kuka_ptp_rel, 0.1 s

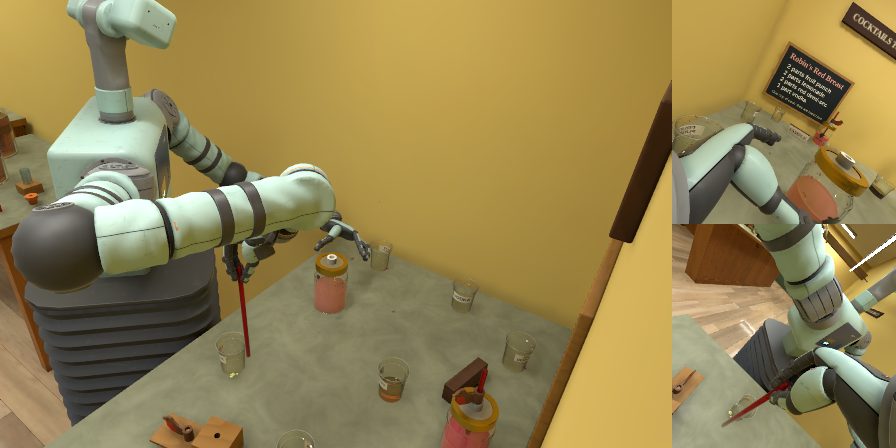R joints 90 112 -83 120 -77 125 32, 232 -356 290, -7 2 -100, -69 72 6, 0, tips 12 34 104, 20 47 105, 5 41 104. L joints 34 26 -39 83 119 -42 21, 467 -35 97, -37 -90 -24, -92 39 0, 81, tips 13 20 98, 17 -96 101, 4 -100 99. Torso joints 339. Camera 240 -990 759, 19 84 -51, 98 -19 5

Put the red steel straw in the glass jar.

R: PTP_REL {A1 1.04, A2 -4.51, A3 1.49, A4 -1.02, A5 1.88, A6 -1.34, A7 3.37}
